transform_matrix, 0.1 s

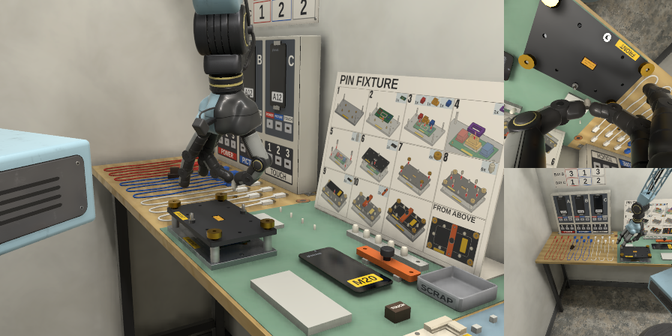R 621 19 106, 17 4 -98, 0 100 4, 4, tips 0 -16 158, 30 96 176, 0 12 161, -30 94 177. Base. Camera -136 -481 350, 83 51 -23, 52 -85 0
matrix: -0.986 -0.003 0.168 0.621 0.004 0.999 0.039 0.019 -0.168 0.039 -0.985 0.106; gripper: 0.004; thumb: 0.000 -0.016 0.158; index: 0.030 0.096 0.176; middle: 0.000 0.012 0.161; ring: -0.030 0.094 0.177
base: 0.000 0.000 0.000

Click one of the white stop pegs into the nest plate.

matrix: -0.986 -0.012 0.168 0.617 -0.005 0.999 0.041 0.069 -0.168 0.039 -0.985 0.097; gripper: 0.000; thumb: 0.000 -0.008 0.154; middle: 0.000 0.000 0.154; ring: -0.030 0.095 0.177
